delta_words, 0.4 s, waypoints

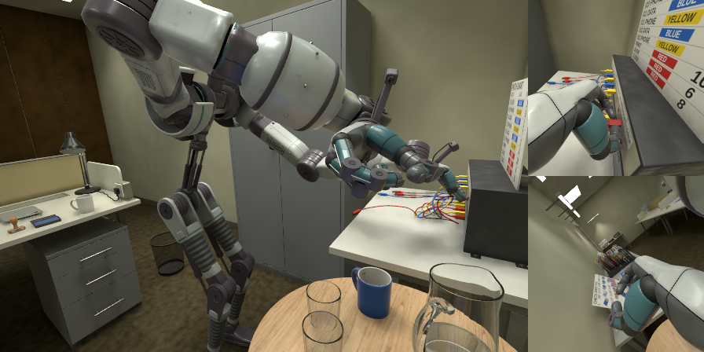R 164 94 289, 34 34 -88, -93 0 -36, 7, tips 24 39 133, 26 78 135, 9 54 93. L 634 323 812, 58 77 -28, -45 1 -89, 5, tips 24 -40 133, 26 -77 136, 8 -54 92. Base. Camera 1251, -2 24 97, 100 7 0

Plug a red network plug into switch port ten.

R right 0 open 1t500500500i500500500m500500499 L left 52 up 48 away 18 tipnear 1 cw 2 tipright 2 open 1t500500500i499500500m500500501 B500500500
